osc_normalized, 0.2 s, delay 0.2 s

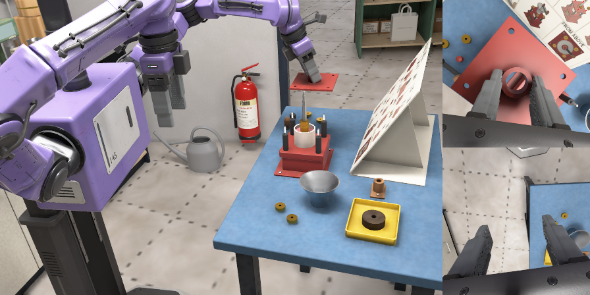R 340 -152 368, 0 0 -100, 0 100 0, 66. L 579 349 239, 35 14 -93, 37 -93 0, 37. Base. Camera 634 -855 710, -24 83 -50, 97 22 -11

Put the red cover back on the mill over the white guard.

[0.000, 0.000, 0.000, 0.000, 0.000, 0.000, -0.40, -0.049, -0.200, 0.066, 0.000, 0.000, 0.000, 0.42, 0.000, 0.000, 0.000]
